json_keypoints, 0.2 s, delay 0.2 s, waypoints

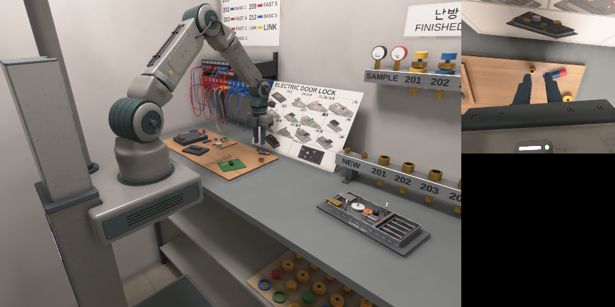R 601 73 61, 0 -1 -100, 18 -98 0, 22. Base. Camera -220 -750 511, 57 72 -40, 77 -64 -5
{"arm": {"points": [601.1, 73.7, 181.4, 596.8, 93.8, 61.4, 604.5, 52.4, 61.5]}, "base": [0.0, 0.0, 0.000]}

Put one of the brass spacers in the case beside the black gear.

{"arm": {"points": [603.0, 83.1, 170.5, 599.9, 103.9, 50.5, 606.2, 63.0, 50.4]}, "base": [-0.2, 0.0, 0.000]}
